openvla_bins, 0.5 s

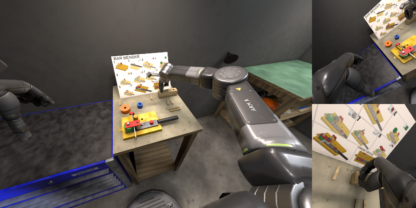R 41 -106 781, -1 73 68, -3 -68 73, 14, tips 15 30 124, 24 60 126, 6 59 125, -10 43 56, -22 42 51. L -314 33 278, -1 73 68, 29 66 -70, 96, tips 15 13 123, 21 -106 124, 4 -106 125, -12 -107 121, -28 -103 103. Base. Head -17 40. Camera 520, 1 -73 -68

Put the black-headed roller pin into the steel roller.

126 101 96 128 128 128 0 128 128 128 128 128 128 128 128 128 128 128 128 128 128 128 128 128 128 128 128 128 255 128 128 128 128 128 128 128 128 128 128 128 128 128 128 128 128 128 128 128 128
